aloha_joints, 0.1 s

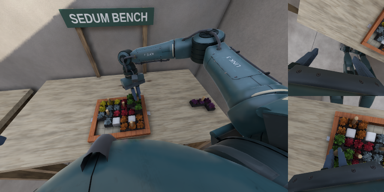R joints 96 22 -109 81 -67 90 43, 444 -113 960, -36 -8 -93, -21 98 0, 13. L joints 140 87 -120 127 104 -104 41, 310 361 1095, 0 0 -100, 0 -100 0, 110. Torso joints 431. Base. Head -20 48. Camera 103 -27 1357, 63 -23 -74, -34 -94 0
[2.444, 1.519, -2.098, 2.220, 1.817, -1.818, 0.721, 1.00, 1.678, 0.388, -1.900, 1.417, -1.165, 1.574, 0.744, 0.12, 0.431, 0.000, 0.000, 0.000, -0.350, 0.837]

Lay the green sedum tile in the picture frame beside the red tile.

[2.444, 1.519, -2.098, 2.221, 1.817, -1.819, 0.722, 1.00, 1.665, 0.386, -1.906, 1.418, -1.175, 1.561, 0.742, 0.00, 0.431, 0.000, 0.000, 0.000, -0.348, 0.837]
